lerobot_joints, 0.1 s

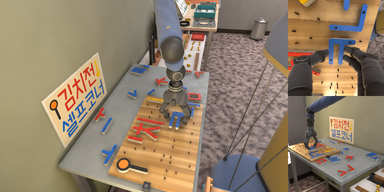R joints 89 19 -115 114 -66 -9 21, 572 7 61, -4 1 -100, -95 31 4, 40, tips 0 -31 176, 15 32 178, -15 32 178. Torso joints 822. Base. Camera 685 655 724, 4 -78 -62, -100 0 -5
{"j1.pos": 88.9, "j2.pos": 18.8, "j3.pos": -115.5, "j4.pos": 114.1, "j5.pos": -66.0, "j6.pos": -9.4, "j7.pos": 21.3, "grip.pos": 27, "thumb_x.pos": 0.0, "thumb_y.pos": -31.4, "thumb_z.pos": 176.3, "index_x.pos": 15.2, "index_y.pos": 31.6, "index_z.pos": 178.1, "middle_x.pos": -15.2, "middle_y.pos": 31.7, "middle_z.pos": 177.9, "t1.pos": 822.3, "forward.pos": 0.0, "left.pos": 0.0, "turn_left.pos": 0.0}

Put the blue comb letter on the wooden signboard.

{"j1.pos": 88.7, "j2.pos": 18.7, "j3.pos": -115.6, "j4.pos": 113.9, "j5.pos": -66.0, "j6.pos": -9.5, "j7.pos": 21.2, "grip.pos": 17, "thumb_x.pos": 0.0, "thumb_y.pos": -16.9, "thumb_z.pos": 172.5, "index_x.pos": 15.2, "index_y.pos": 20.6, "index_z.pos": 175.3, "middle_x.pos": -15.2, "middle_y.pos": 21.0, "middle_z.pos": 175.8, "t1.pos": 822.2, "forward.pos": 0.0, "left.pos": 0.0, "turn_left.pos": 0.0}
